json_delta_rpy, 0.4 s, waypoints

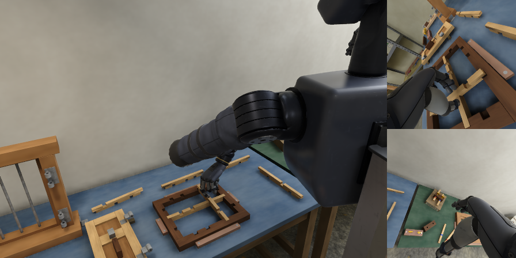R 460 -311 1486, 0 0 -100, 100 0 0, 96, tips 15 -12 123, 21 106 124, 4 106 125, -13 107 122, -28 104 102. L 432 267 946, -16 -4 -99, 36 -93 -3, 21, tips 15 -29 125, 24 -64 125, 6 -65 125, -10 -40 66, -22 -39 59. Base. Camera -445 432 1653, 90 -10 -41, -13 -99 -4

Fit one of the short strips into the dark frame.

{"right": {"position": {"x": 0.6, "y": -0.1, "z": -0.3}, "thumb": {"thumb_x": 0.0, "thumb_y": 0.1, "thumb_z": 0.0}}, "left": {"position": {"x": 21.1, "y": 0.5, "z": -16.9}, "rotation": {"roll": 0.0, "pitch": 0.0, "yaw": -0.5}, "thumb": {"thumb_x": -0.1, "thumb_y": -0.1, "thumb_z": 0.0}, "index": {"index_x": 0.0, "index_y": 0.2, "index_z": 0.0}, "middle": {"middle_x": 0.0, "middle_y": 0.2, "middle_z": 0.0}, "ring": {"ring_x": 0.4, "ring_y": -0.1, "ring_z": -0.2}, "little": {"little_x": 0.2, "little_y": 0.0, "little_z": 0.0}}, "base": {"forward": 0.2, "left": 0.0, "turn_left": 0.0}}
